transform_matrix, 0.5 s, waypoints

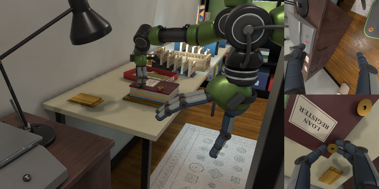R 388 -408 891, -2 1 -100, -31 95 1, 21, tips 0 -20 145, 12 18 146, -12 19 147. L 233 219 1014, 59 -1 -81, -81 0 -59, 126, tips 0 75 145, 12 -74 147, -12 -74 147. Base. Camera 306 674 1286, 6 -92 -39, -100 -8 3
right matrix: -0.949 -0.313 -0.019 0.388 -0.313 0.950 0.006 -0.408 0.016 0.012 -1.000 0.891; gripper: 0.021; thumb: 0.000 -0.020 0.145; index: 0.012 0.018 0.146; middle: -0.012 0.019 0.147
left matrix: -0.005 -0.808 0.589 0.233 -1.000 -0.002 -0.011 0.219 0.010 -0.589 -0.808 1.014; gripper: 0.126; thumb: 0.000 0.075 0.145; index: 0.012 -0.074 0.147; middle: -0.012 -0.074 0.147
base: 0.000 0.000 0.000

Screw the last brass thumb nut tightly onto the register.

right matrix: -0.999 0.044 -0.001 0.387 0.044 0.999 0.000 -0.408 0.001 0.000 -1.000 0.891; gripper: 0.002; thumb: 0.000 -0.011 0.142; index: 0.012 0.012 0.145; middle: -0.012 0.012 0.144
left matrix: -0.005 -0.808 0.589 0.232 -1.000 -0.002 -0.011 0.219 0.009 -0.589 -0.808 1.014
